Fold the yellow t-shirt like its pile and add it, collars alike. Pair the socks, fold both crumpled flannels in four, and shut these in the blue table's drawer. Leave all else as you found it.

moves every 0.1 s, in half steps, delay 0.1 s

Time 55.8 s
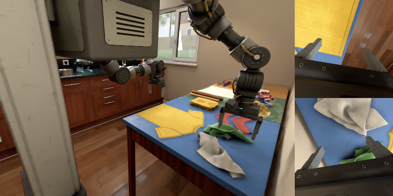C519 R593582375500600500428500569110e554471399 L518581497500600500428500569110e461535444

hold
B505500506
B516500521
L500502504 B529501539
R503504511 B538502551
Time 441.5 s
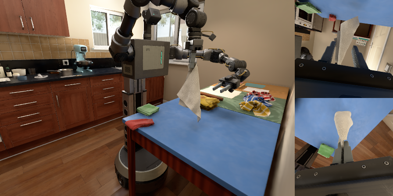C519 R556522431502600500501500400003e491441430 L608559456416538462541500409044e642510546

R502500501498536499500
R502500501498536499500
R500500500500538500500
R497498501501538498500
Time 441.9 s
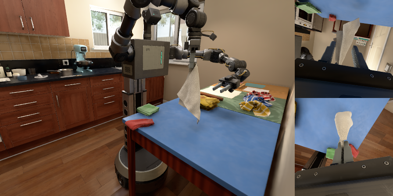C519 R557522431502600498477499403003e492442429 L608559456416538462541500409044e642510546

R498498499501538498500
R498500499499536497500
R500500500498536499500
R500500500500536500500
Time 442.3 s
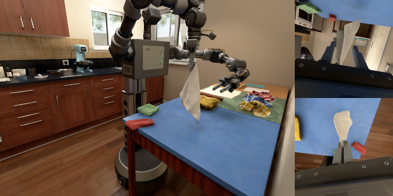C519 R556522431503600498453500412003e492443427 L608559456416538462541500409044e642510546

R500500500500538500500
R499500502503538499500
R499500502504536500500e499504497
R499500502509536501500
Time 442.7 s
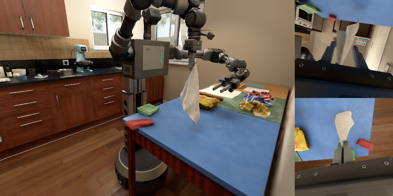C519 R556522431502600498433500426003e492444426 L608559456416538462541500409044e642510546

R499498502512534503500e498502496
R501498503515534502500e493500496
R499500502515534502500
R499500502513534501500
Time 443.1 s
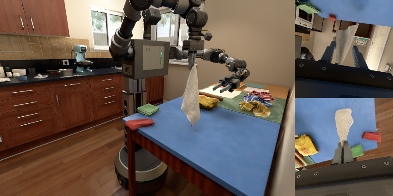C519 R556522431501600506417505444003e491445425 L608559456416538462541500409044e642510546

R499500502513534501500
R499500502515534502500
R499500502515534502500
R499500502515534502500
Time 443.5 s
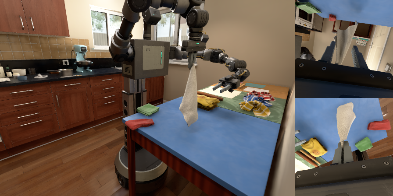C519 R556523431503599516407508465003e490448421 L608559456416538462541500409044e642510546

R499500502515534502500
R499500502515534502500
R500498500513536501500
R500500500513536501500
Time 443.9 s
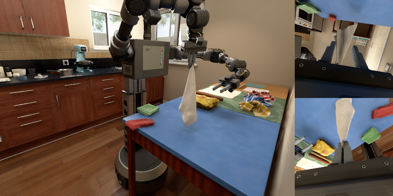C519 R556522432506597524401509488003e487453416 L608559456416538462541500409044e642510546

R498500499513534501500
R498500499515534502500
R499498497515534502500
R501500498515534502500
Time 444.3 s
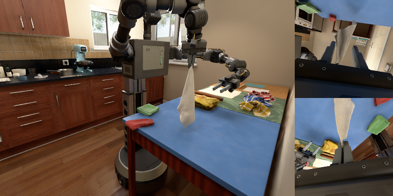C519 R556522431511594531401508512003e483457411 L608559456416538462541500409044e642510546

R501500498515534502500e476520478
R501500498515534502500
R499498497513534501500
R498498499512530500500
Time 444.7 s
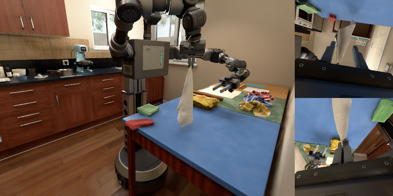C519 R556523431518591537407504535003e479462407 L608559456416538462541500409044e642510546

R500500500512526500500
R501500498509520501500
R501500498506514501500
hold
